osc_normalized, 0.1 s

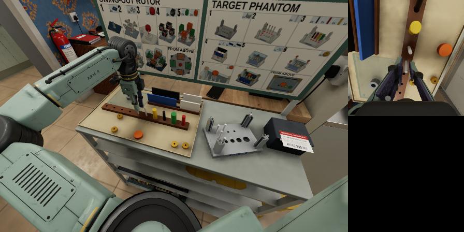R 708 -53 931, 0 0 -100, -86 51 0, 16. Base. Head -23 47. Camera 229 -31 1347, 63 -27 -73, -39 -92 0

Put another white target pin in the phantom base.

[0.000, 0.000, 0.000, 0.000, 0.000, 0.000, 1.00, 0.000, 0.000, 0.000, 0.000, 0.000]
